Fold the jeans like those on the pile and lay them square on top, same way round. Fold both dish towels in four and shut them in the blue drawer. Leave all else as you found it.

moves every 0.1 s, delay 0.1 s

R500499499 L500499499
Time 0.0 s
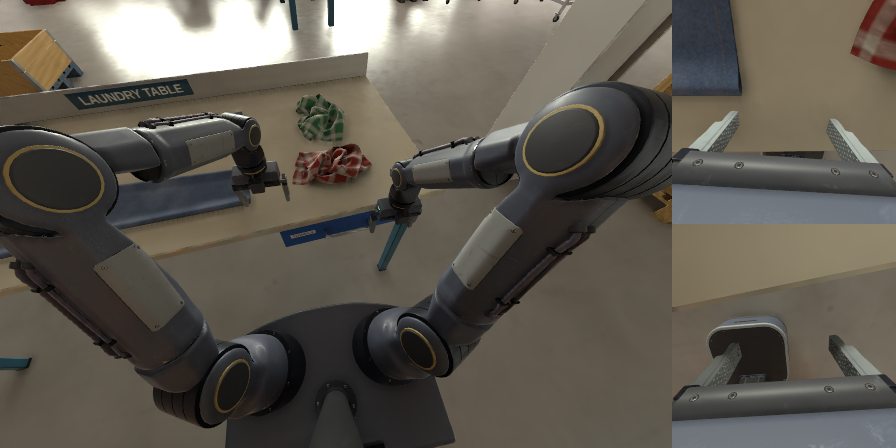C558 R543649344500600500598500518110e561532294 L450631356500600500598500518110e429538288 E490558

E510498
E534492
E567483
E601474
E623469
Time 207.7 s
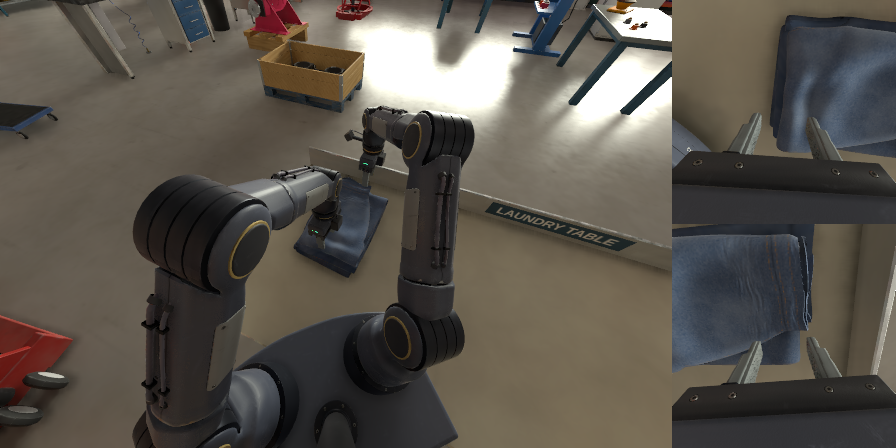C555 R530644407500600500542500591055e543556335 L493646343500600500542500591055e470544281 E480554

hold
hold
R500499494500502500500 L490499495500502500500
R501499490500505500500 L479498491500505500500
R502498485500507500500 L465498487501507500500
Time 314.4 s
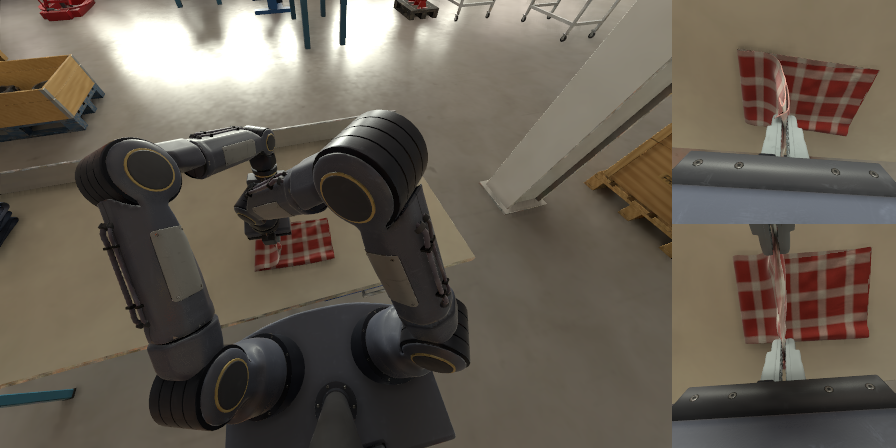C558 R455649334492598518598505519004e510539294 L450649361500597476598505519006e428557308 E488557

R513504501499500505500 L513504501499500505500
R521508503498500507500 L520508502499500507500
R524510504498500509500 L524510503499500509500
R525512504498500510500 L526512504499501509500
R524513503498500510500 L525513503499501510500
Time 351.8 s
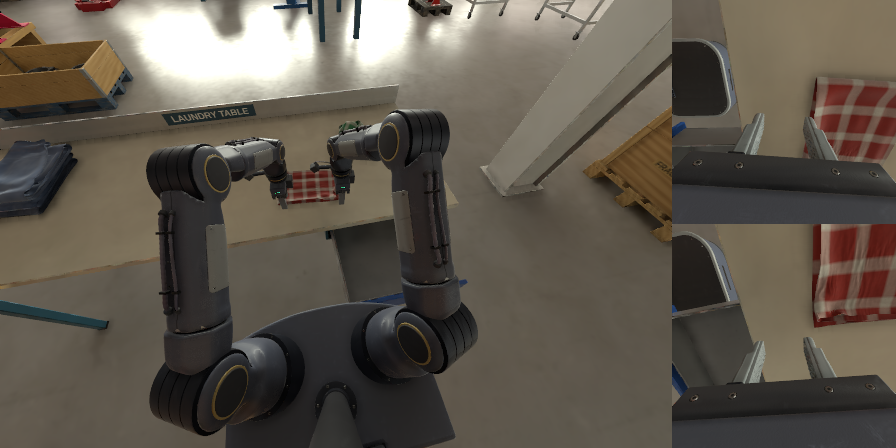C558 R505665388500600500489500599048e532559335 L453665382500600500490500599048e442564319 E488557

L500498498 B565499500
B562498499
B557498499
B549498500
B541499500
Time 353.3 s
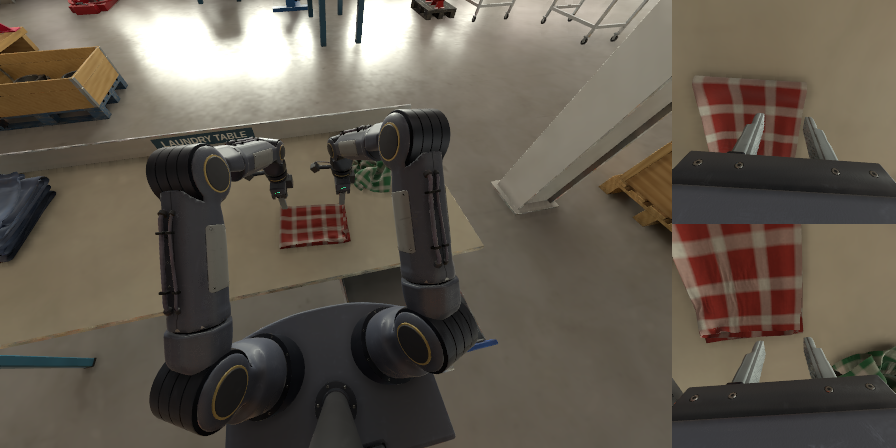C558 R505665388500600500489500599048e533559331 L453665382500600500490500599048e443564316 E488557

R496503502499500500500 L500503503499500500500
R492508506497500500503 L500509508497500500500
R489516508496501500500 L500516511496500499500
R489519508495501500500 L500519510495500499500
R493522504496500499500 L500522506496500499500
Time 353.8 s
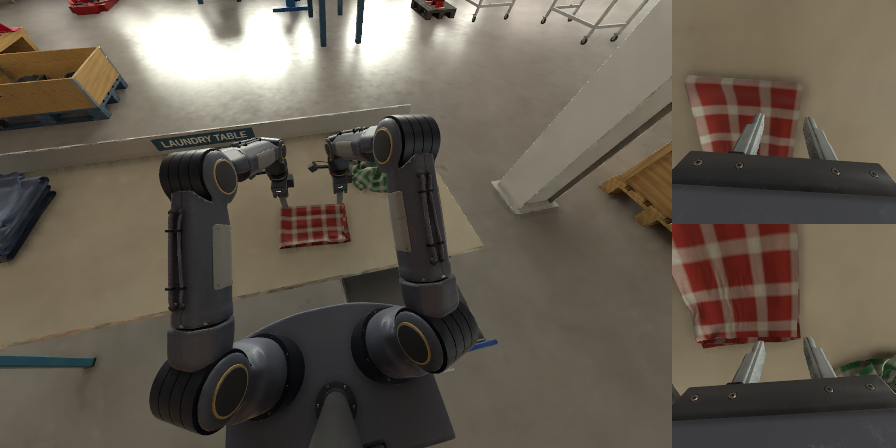C558 R501669391500600496490504599048e530567336 L453669386500600496490504599048e444573321 E488557

R497523501497500499500 L500523502
R499519499 L500519499499500500500
R500514498 L500514498
R500507499 L500507499
hold
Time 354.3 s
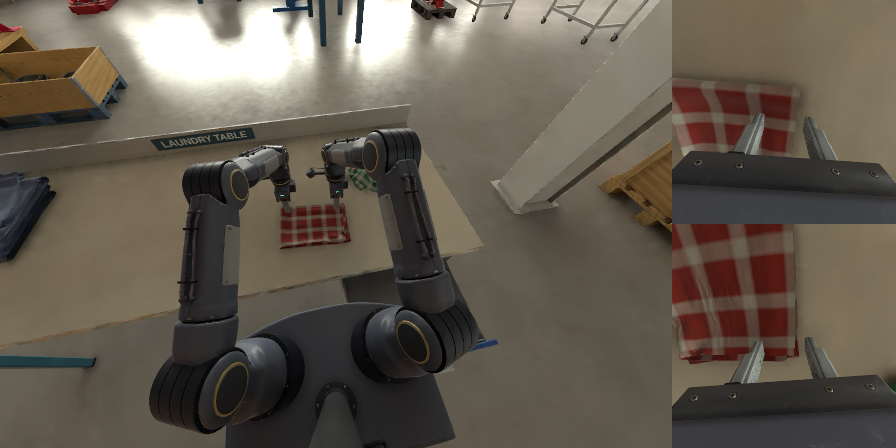C558 R500679391501600492490508599051e528574340 L453679387501600492490508599048e444581324 E488557

hold
hold
R501502499 L500502499
R500507499 L500508499
R500510498 L500510499
R500507499 L500507499
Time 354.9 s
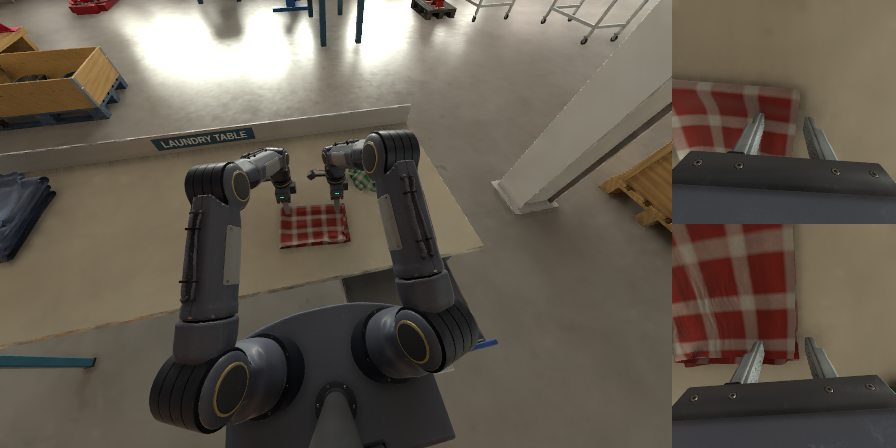C558 R500681392501600492490508599051e527575341 L453682387501600492490508599048e444582325 E488557

R500504498 L500504499
R500502499 L500503499
R500502498 L500503499
R500502499 L500503499
R500503499 L500503498
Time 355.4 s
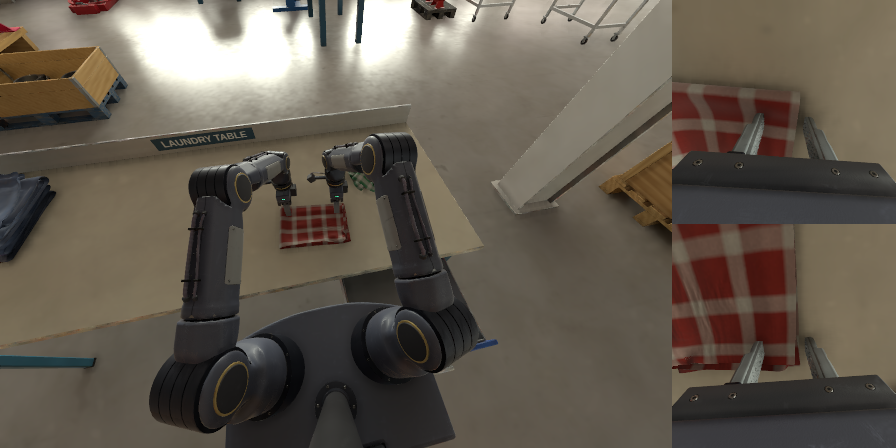C558 R500684391501600492490508599051e527576341 L453684387501600492490508599048e444584325 E488557

R500503499 L500502498
R500503498 L500503498
R500502498 L500503499
R501503498500500500491 L500502499500500500494
R501503497 L500502498
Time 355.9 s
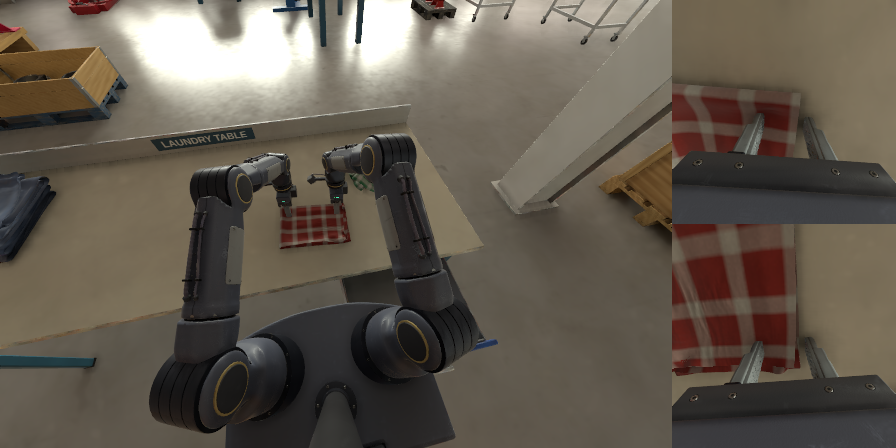C558 R500685392501600492490508599051e527577342 L453685387501600492490508599048e444584326 E488557

R501502496499500500487 L500502497499500500490
R501502495498500500500 L500502495
R501502494498500500483 L500502494498500500494
R500502494498500500500 L500503493
R500502495498500499495 L500502495498500500496
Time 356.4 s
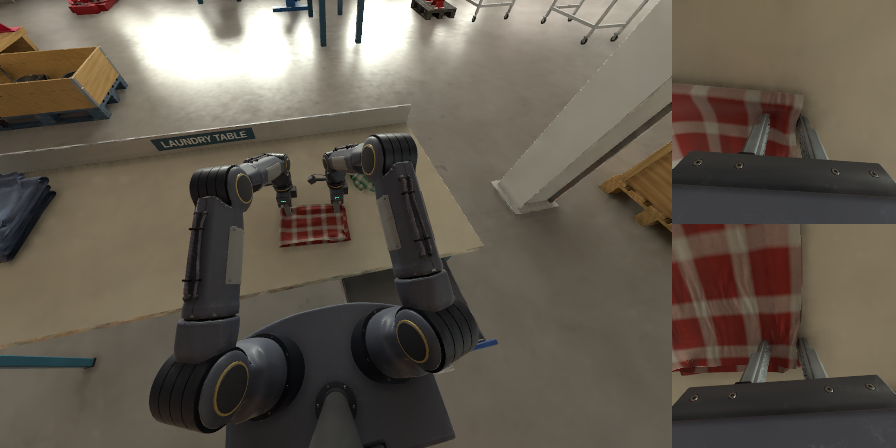C558 R500685391501600491490509599035e527577341 L453685386501600491490509599034e444584326 E488557

R500502495 L501502494
R500502495498500500494 L501503494498500499494
R501502494
R501502496498500500496 L500502495497500500495
R501502495497500500500 L500502494
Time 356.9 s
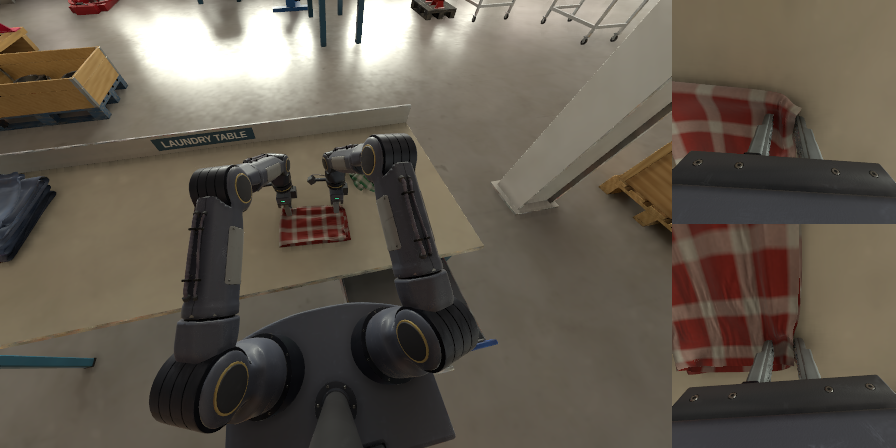C558 R500685389501599489490511599023e527577342 L453685385502599490490510599023e444584326 E488557

R501502496497500500495 L500502494497500500495
R501502495497500499500 L500503494497500500500
R501502495497500499491 L500503495496500500491
R501502495497500499491 L500503494496501500491
R501502497497500500494 L499503495497501499493
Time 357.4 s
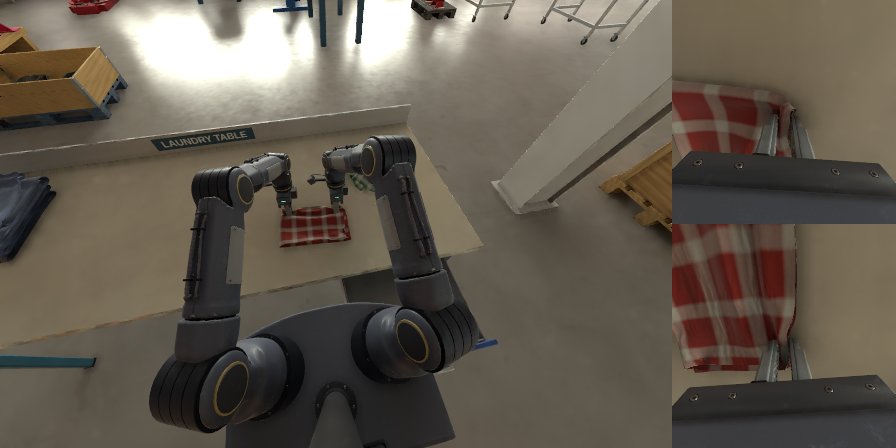C558 R500685388502599484490516598012e527579342 L453685384501599484490516598014e445586327 E488557

R501502497498500500494 L499503496498500500493
L499503497499500500493
R502503498
L499502497
R502502498
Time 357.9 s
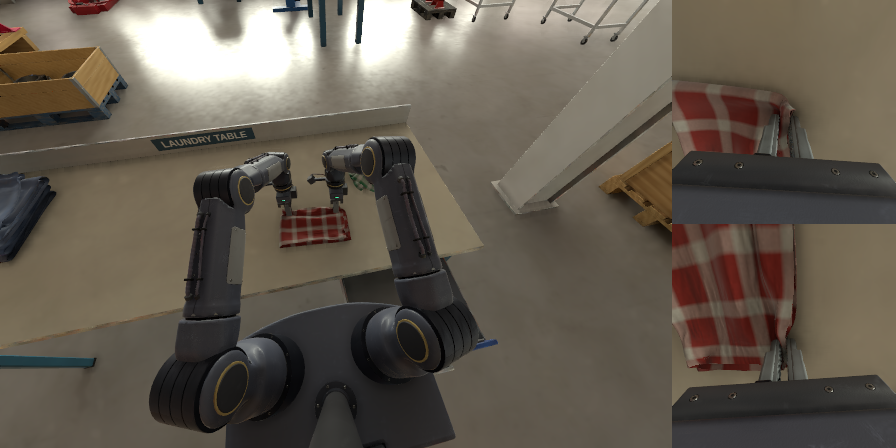C558 R500685388501598482490518598007e528579343 L453685384502598483490517598012e444587327 E488557

hold
hold
hold
hold
hold
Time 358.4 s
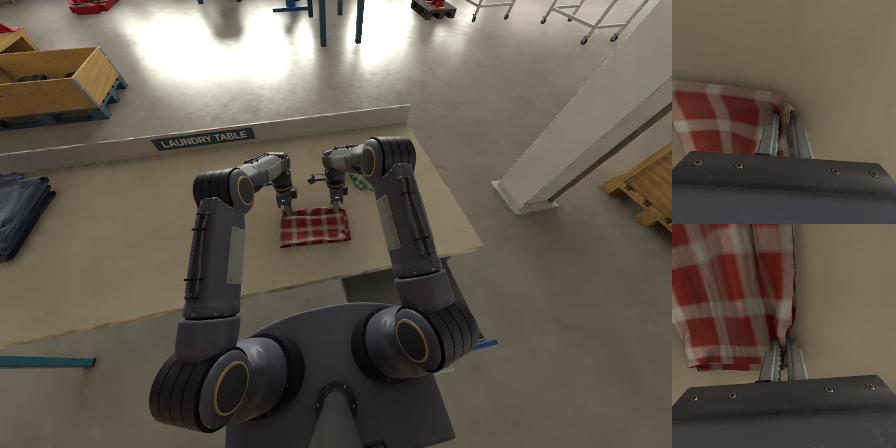C558 R500685388501598482490518598007e528579343 L453685383502598483490517598012e444587326 E488557

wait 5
R502496497501500499497 L499496497500500501505
R502489496 L499489495
R502480494502500500500 L500480493501500500505
R501474493502500500500 L501473492502500500505
R501472491503500500500 L501471491
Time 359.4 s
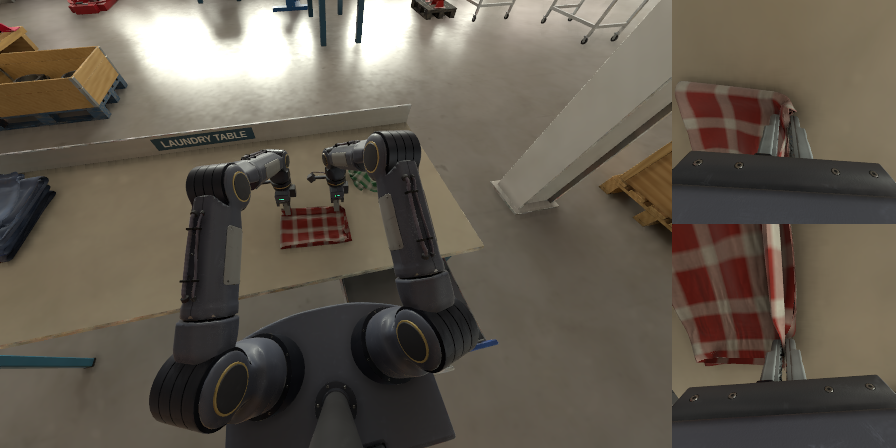C558 R501678386502599484490516598005e529572339 L453678381502599484490516598011e444579324 E488557

R501472490502500500505 L501472489502500501500
R502474489502500500500 L501474487502500501505
R502475488503500500500 L501474486503500501500
R502475485504499500500 L501475485503499500505
R501476484503499500500 L501476483503499500500
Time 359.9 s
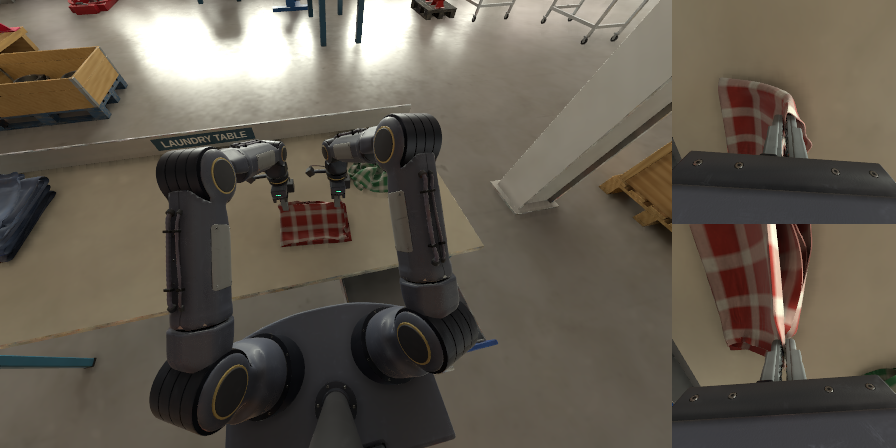C558 R501665380501599490490511599005e532559332 L454665375501599489490511599003e443564316 E488557

R502477483503499500500 L501477481503499500505
R502477482503499500500 L502477479503499501500
R502478481503499500500 L502479479503499501500
R502480480503499500500 L502480478503499501500
R502481480502498500500 L501481477502499500500
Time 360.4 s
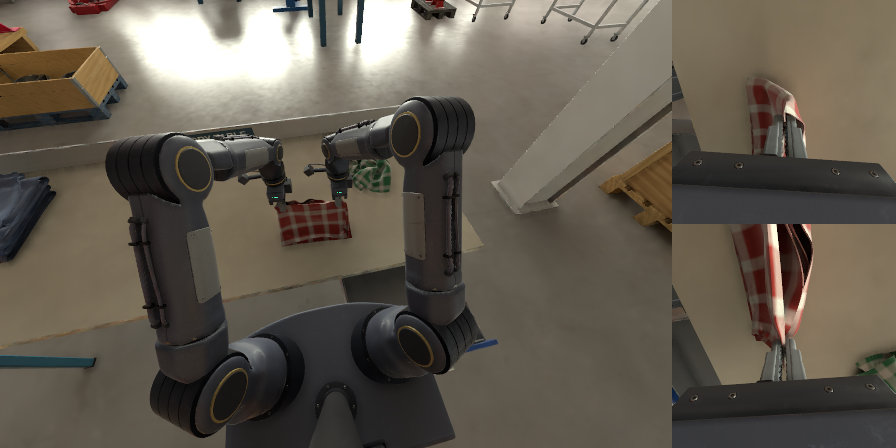C558 R502654371501600495488505599005e536548322 L455654365500600494488506599003e443551305 E488557

R501482480502498500500 L501482477502498500500
R501482479502498500500 L501482476502498500500
R501483478502498500500 L501483475502498500500
R500484478502498500500 L500484474502498501500
R499486478502498500500 L500486474501498501500
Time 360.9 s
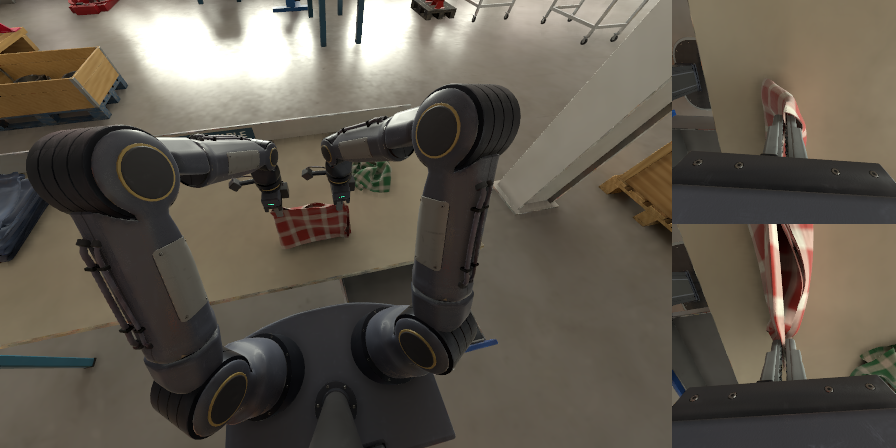C558 R503645361501600499484501599005e540539312 L456645353500600498484502599003e441541292 E488557

R499488477501498500500 L500487474501498500500
R499489477501498500500 L499488473501497500500
R498490476500497500500 L498490472500497500500
R498490476500497500500 L498491472500497500500
R498493481500498500500 L498493477
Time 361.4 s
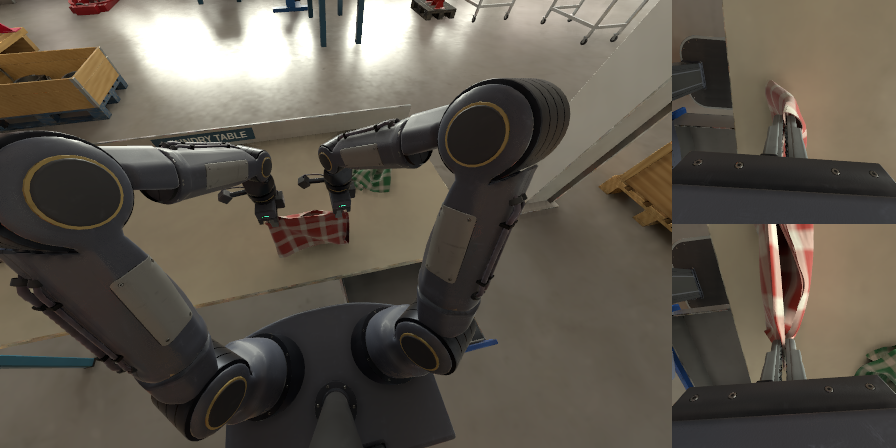C558 R502640349500600500480500598005e545534303 L455640340500600500480500598003e438534280 E488557

R498495486500499500500 L499495484500499500500
L499498491
R500499497
hold
hold
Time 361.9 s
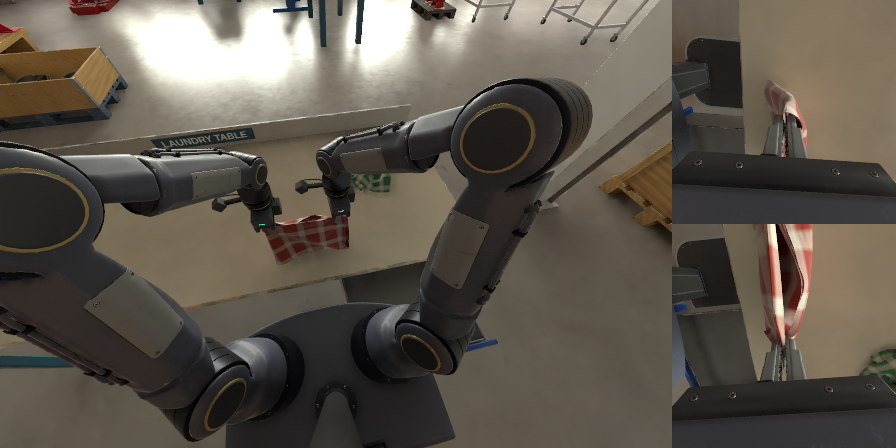C558 R501639346500600500479500598005e546533301 L455639336500600499479501598003e437532276 E488557

hold
hold
hold
hold
hold
